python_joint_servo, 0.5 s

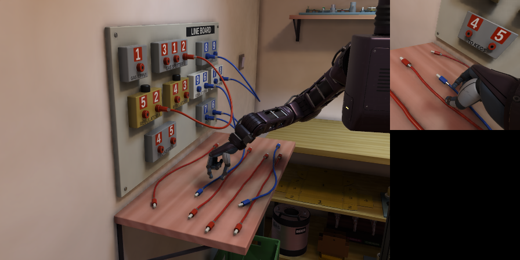R joints 27 46 -55 113 21 -55 68, 467 -105 53, 4 31 -95, 100 0 5, 12, tips 13 22 105, 13 57 106, 5 36 62, -8 34 55, -18 33 50. Torso joints 822. Base. Camera 298 962 547, 21 -93 -30, -98 -22 0
arm.servo_j([0.477, 0.800, -0.964, 1.969, 0.368, -0.957, 1.188])
arm.gripper.move(0.012)
arm.move_thumb(0.013, 0.022, 0.105)
arm.move_index(0.013, 0.057, 0.106)
arm.move_middle(0.005, 0.036, 0.062)
arm.move_ring(-0.008, 0.034, 0.055)
arm.move_little(-0.018, 0.033, 0.050)
torso.move(0.822)
base.move(0.000, 0.000, 0.000)

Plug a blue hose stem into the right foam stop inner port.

arm.servo_j([0.440, 0.670, -0.874, 1.774, 0.355, -0.837, 1.334])
arm.move_thumb(0.013, 0.021, 0.104)
arm.move_little(-0.017, 0.033, 0.050)
base.move(0.000, 0.000, 0.001)
